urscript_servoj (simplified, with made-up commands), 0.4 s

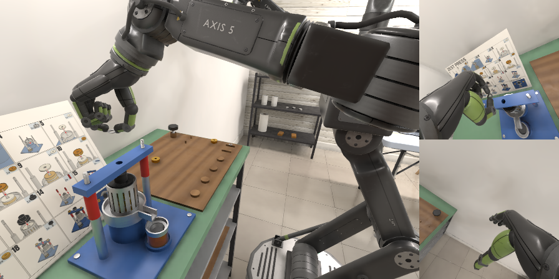R joints 119 43 -86 87 -96 88 -137, 548 -220 415, 0 0 -100, 100 0 0, 96, tips 15 -12 123, 21 106 124, 4 106 125, -13 107 122, -28 104 102. L joints 117 82 -104 89 77 -68 27, 494 531 252, 0 0 -100, -95 -31 0, 4, tips 17 -33 107, 19 -59 108, 6 -44 66, -10 -41 59, -22 -41 53. Torso joints 455. Base. Camera 193 816 416, 32 -85 -41, -93 -37 4
right: servoj([2.0770, 0.7555, -1.4955, 1.5111, -1.6710, 1.5442, -2.3882])
right: rq_move(0)
right: set_thumb([0.015, -0.012, 0.123])
right: set_index([0.021, 0.106, 0.124])
right: set_middle([0.004, 0.106, 0.125])
right: set_ring([-0.013, 0.107, 0.122])
right: set_little([-0.028, 0.104, 0.102])
left: servoj([2.0342, 1.4238, -1.8238, 1.5587, 1.3518, -1.1937, 0.4681])
left: rq_move(245)
left: set_thumb([0.017, -0.033, 0.107])
left: set_index([0.019, -0.059, 0.108])
left: set_middle([0.006, -0.044, 0.066])
left: set_ring([-0.010, -0.041, 0.059])
left: set_little([-0.022, -0.041, 0.053])
set_torso([0.455])
set_base([0.000, 0.000, 0.0000])

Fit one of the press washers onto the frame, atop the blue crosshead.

right: servoj([2.0768, 0.7561, -1.4954, 1.5109, -1.6709, 1.5442, -2.3891])
left: servoj([1.9805, 1.4252, -1.7961, 1.3405, 1.4132, -1.1345, 0.2826])
left: rq_move(255)
left: set_thumb([0.017, -0.036, 0.105])
left: set_index([0.019, -0.055, 0.106])
left: set_middle([0.006, -0.044, 0.065])
left: set_ring([-0.010, -0.042, 0.058])
left: set_little([-0.021, -0.041, 0.053])
set_base([0.000, 0.000, -0.0003])
